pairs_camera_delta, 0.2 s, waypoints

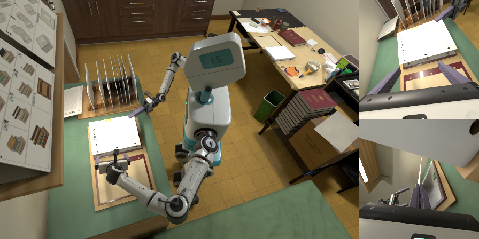R -322 -17 1292, -73 53 -43, -16 48 86, 2. L -369 205 1079, -37 -12 92, 93 -5 37, 128. Base. Camera 1151, 12 -58 -80

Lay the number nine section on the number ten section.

R: position x=+0 y=+2 z=+3 rotation rx=-0.1 ry=+0.0 rz=-0.2 grip=-1 | L: position x=-1 y=+0 z=+0 rotation rx=+0.0 ry=+0.1 rz=-0.1 | base forward=+0 left=+0 turn_left=+0.0
